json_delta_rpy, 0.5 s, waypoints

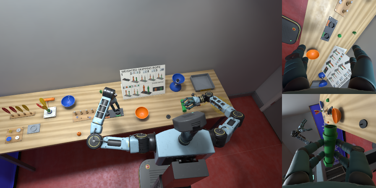R 458 -166 201, -15 96 -22, -21 -24 -95, 20, tips 19 -16 130, 19 20 131, -19 19 130, -19 -17 130. L 441 423 336, 27 0 -96, 83 50 23, 112, tips 19 66 131, 19 -66 131, -19 -66 131, -19 66 131. Base. Camera -276 320 1541, 54 -8 -84, -9 -100 4

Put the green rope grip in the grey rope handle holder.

{"right": {"position": {"x": -32.2, "y": 24.3, "z": 12.3}, "rotation": {"roll": 29.2, "pitch": 48.2, "yaw": -3.6}, "grip": 0.05, "thumb": {"thumb_x": -0.1, "thumb_y": 23.7, "thumb_z": -11.6}, "index": {"index_x": 0.0, "index_y": -36.9, "index_z": -20.9}, "middle": {"middle_x": 0.0, "middle_y": -36.0, "middle_z": -20.7}, "ring": {"ring_x": 0.0, "ring_y": 33.7, "ring_z": -20.3}}, "left": {"position": {"x": -0.1, "y": 0.0, "z": -0.1}, "index": {"index_x": 0.0, "index_y": -0.1, "index_z": -0.1}, "middle": {"middle_x": 0.0, "middle_y": -0.1, "middle_z": -0.1}, "ring": {"ring_x": 0.0, "ring_y": 0.1, "ring_z": 0.0}}}
